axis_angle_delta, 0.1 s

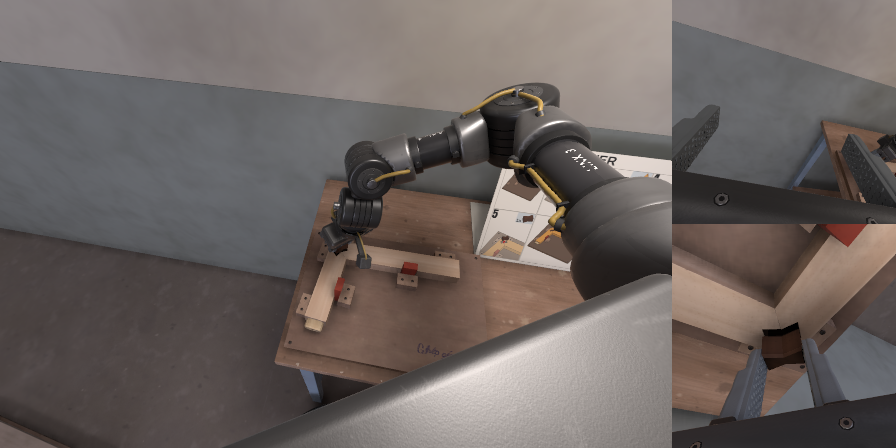R 509 -175 86, 28 6 -96, -20 98 0, 33. L 483 391 427, 77 -59 -25, -59 -80 9, 110. Base. Head -20 54. Camera 119 -24 741, 55 -20 -81, -33 -94 0

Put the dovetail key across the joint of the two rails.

right position: 0.0 0.0 -0.2; gripper: 0.0
left position: 0.0 0.0 0.0
base: 0.0 0.0 0.0
